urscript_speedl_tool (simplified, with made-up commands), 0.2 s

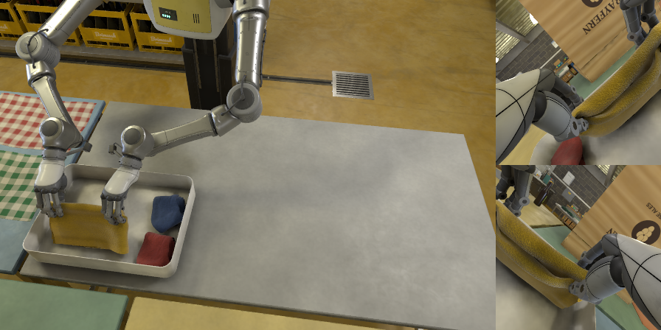R -552 951 578, -6 90 -44, 5 -44 -90, 6, tips 17 42 134, 26 63 136, 8 66 137, -12 59 133. L -376 951 555, -6 89 -44, 29 44 85, 10, tips 17 -39 134, 27 -64 136, 7 -66 136, -11 -58 131. Base. Camera 1065, 1 79 62, 100 -1 0

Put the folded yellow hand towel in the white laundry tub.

right: speedl(in_tool([0.035, -0.195, 0.005, 0.37, 0.05, 0.00]), a=5)
right: rq_move(255)
right: set_thumb([0.000, 0.000, 0.000])
right: set_index([0.000, 0.000, 0.000])
right: set_middle([0.000, 0.000, 0.000])
right: set_ring([0.000, 0.000, 0.000])
left: speedl(in_tool([0.030, 0.195, 0.005, -0.37, 0.05, 0.02]), a=5)
left: rq_move(255)
left: set_thumb([0.000, 0.000, 0.000])
left: set_index([0.000, 0.000, 0.000])
left: set_middle([0.000, 0.000, 0.000])
left: set_ring([0.000, 0.000, 0.000])
set_base([0.000, 0.000, 0.00])
